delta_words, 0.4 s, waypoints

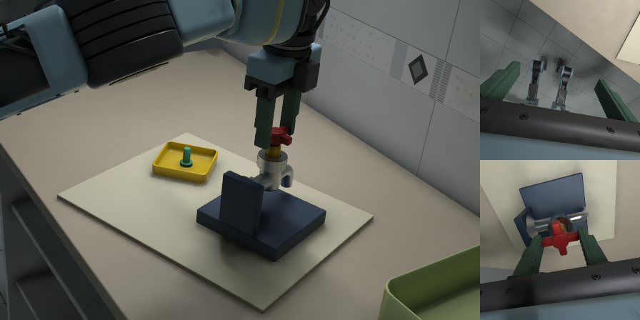R 92 447 897, 0 100 0, 59 0 81, 51. L -393 313 1076, 0 100 0, 81 0 -59, 110. Base. Camera 603, 5 48 87, 100 -10 0

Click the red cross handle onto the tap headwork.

R right 1 up 1 open 19 L right 0 B500500500
